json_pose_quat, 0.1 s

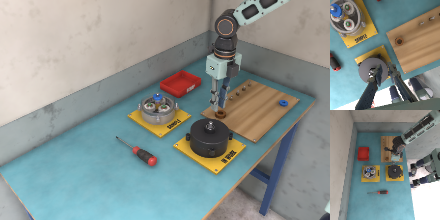R 516 21 1004, 0 0 -100, -18 -98 0, 22. Base. Camera 83 720 1583, 56 -57 -60, -72 -70 -1
{"arm": {"position": [0.516, 0.021, 1.004], "rotation": [0.000, -0.996, 0.088, -0.001], "gripper": 0.022}, "base": [0.000, 0.000, 0.000]}

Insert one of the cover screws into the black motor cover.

{"arm": {"position": [0.532, -0.026, 0.995], "rotation": [0.000, -0.988, 0.153, -0.001]}}
